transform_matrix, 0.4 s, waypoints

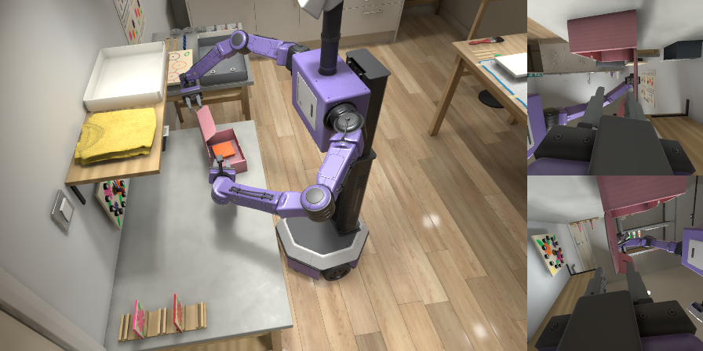R 537 -336 170, 1 99 -11, -100 1 1, 36. L 499 52 162, -12 -94 -32, 95 -20 22, 36. Base. Camera 563 1034 1150, -15 -65 -74, -96 29 -6
right matrix: -0.012 -1.000 0.006 0.537 -0.107 0.007 0.994 -0.336 -0.994 0.011 -0.107 0.170; gripper: 0.036
left matrix: 0.273 0.954 -0.124 0.499 0.275 -0.201 -0.940 0.052 -0.922 0.222 -0.317 0.162; gripper: 0.036
base: 0.000 0.000 0.000

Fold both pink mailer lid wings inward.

right matrix: -0.012 -1.000 0.006 0.538 -0.107 0.007 0.994 -0.336 -0.994 0.011 -0.107 0.170
left matrix: -0.013 1.000 -0.029 0.541 0.238 -0.025 -0.971 0.048 -0.971 -0.020 -0.238 0.170
